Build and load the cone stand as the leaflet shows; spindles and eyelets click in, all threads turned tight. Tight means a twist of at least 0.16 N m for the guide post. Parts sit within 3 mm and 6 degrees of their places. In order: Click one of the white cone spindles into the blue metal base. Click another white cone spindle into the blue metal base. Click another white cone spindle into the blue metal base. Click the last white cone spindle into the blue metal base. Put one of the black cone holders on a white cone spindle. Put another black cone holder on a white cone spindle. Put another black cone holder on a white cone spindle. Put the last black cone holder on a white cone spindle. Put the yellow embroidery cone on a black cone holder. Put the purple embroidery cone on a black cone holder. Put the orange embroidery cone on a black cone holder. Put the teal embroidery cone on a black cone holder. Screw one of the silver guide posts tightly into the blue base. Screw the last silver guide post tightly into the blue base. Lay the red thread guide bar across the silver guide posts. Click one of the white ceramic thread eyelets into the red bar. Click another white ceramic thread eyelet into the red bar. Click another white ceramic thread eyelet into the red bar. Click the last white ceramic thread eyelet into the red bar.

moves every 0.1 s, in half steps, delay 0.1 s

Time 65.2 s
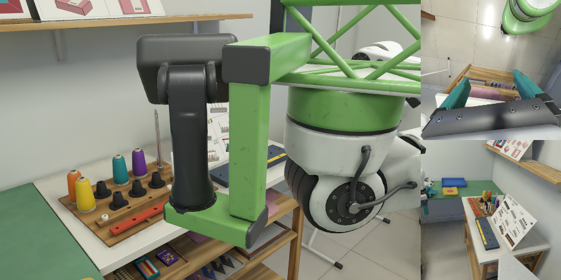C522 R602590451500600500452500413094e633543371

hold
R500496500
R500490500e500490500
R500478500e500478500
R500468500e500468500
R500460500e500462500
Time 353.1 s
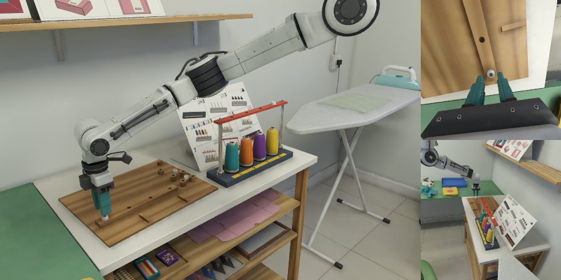C522 R420637454500600500566500425030e498544471

R504536500
R500524500
R500514500
hold
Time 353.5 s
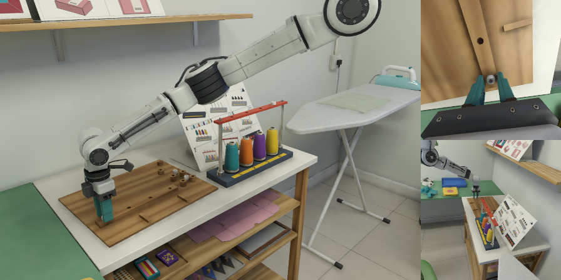C522 R421643454500600500566500425030e498547464

hold
R500498500500500500470
hold
hold
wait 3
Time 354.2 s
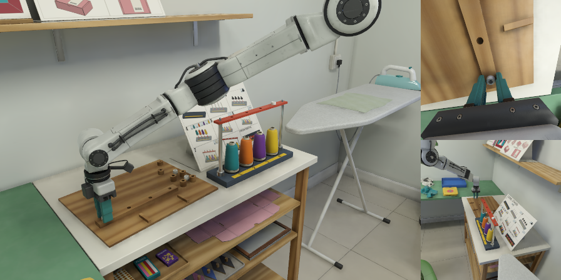C522 R421643454500600500566500425020e498547464

hold
hold
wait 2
R500480500
R500456500
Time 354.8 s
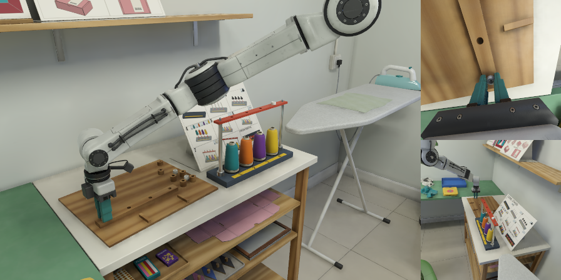C522 R421643454500600500566500425018e498547464

R502428504e503466580
R506412504e503458582
R510398512e507452582
R514396518e511452578
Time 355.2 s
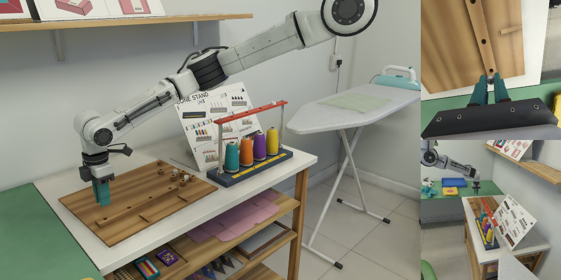C522 R422625455500600500566500425018e499539482

R524398530e519454582
R535408541e529458584
R549424557e541466587
R559442567e555474589
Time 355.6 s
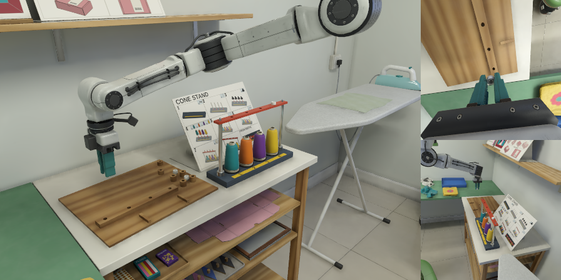C522 R429606464500600500566500425018e505530500

R569456573e565480589
R573460573e569482583
R577462571e573482577
R579464569e577484571
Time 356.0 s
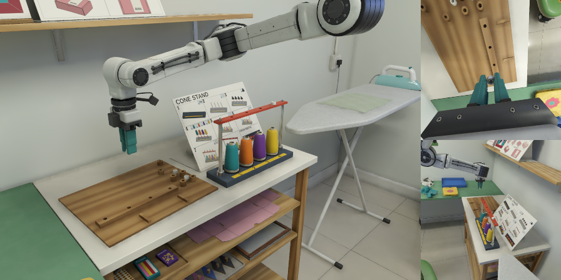C522 R443597479500600500566500425018e519526518

R579464569e581480567
R581464567
R583462565
R583462563
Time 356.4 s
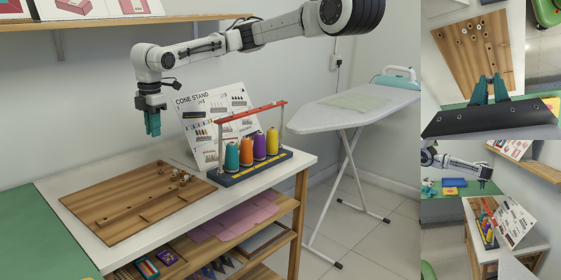C522 R458591491500600500566500425018e532523528

R583464563e589476543
R583466561e593472539
R585470561e595474533
R587474561e600482526
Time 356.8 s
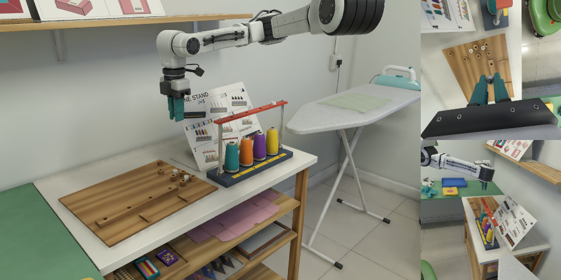C522 R475584504500600500566500425018e551519538

R589478561e602482520
R591482559e606482514
R593488559e604486506
R595492559e608486500
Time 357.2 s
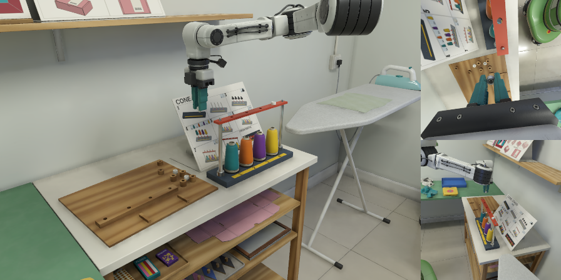C522 R493579517500600500566500425018e573515542

R595498557
R595502555
R595508553
R597512551
